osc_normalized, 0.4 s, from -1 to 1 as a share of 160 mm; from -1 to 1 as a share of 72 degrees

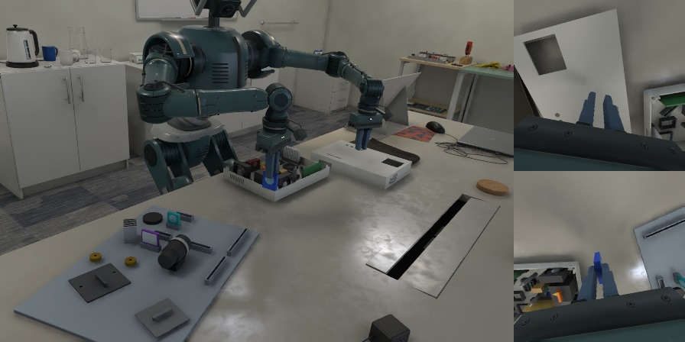R 481 -211 131, 0 0 -100, 15 -99 0, 11. L 509 273 104, 1 1 -100, -44 -90 -1, 16. Base. Camera 1093 -1048 578, -57 72 -40, 76 64 7

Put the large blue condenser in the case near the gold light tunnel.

[-0.130, 0.670, 0.027, -0.003, 0.008, -0.051, 0.85, 0.000, 0.000, 0.000, 0.000, 0.000, 0.000, 0.71, 0.000, 0.000, 0.000]
